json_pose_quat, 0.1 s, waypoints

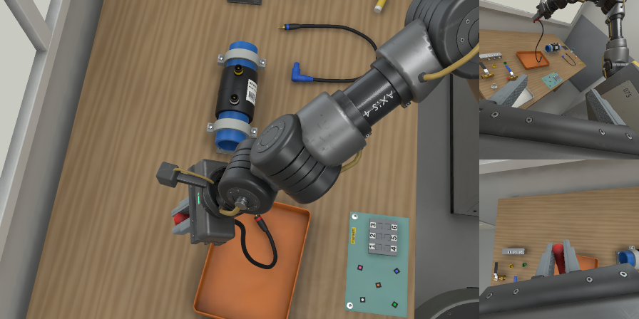R 596 -560 303, 50 -19 -85, -38 -93 -1, 16. L 391 52 423, -8 -93 -36, -96 -3 29, 110. Camera 604 -305 1172, -14 -33 -93, -90 44 -2
{"right": {"position": [0.596, -0.560, 0.303], "rotation": [0.049, 0.942, -0.186, 0.273], "gripper": 0.016}, "left": {"position": [0.391, 0.052, 0.423], "rotation": [0.473, 0.647, -0.509, 0.314], "gripper": 0.110}}

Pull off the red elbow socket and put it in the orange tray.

{"right": {"position": [0.580, -0.563, 0.264], "rotation": [0.050, 0.944, -0.179, 0.274], "gripper": 0.000}, "left": {"position": [0.392, 0.052, 0.423]}}
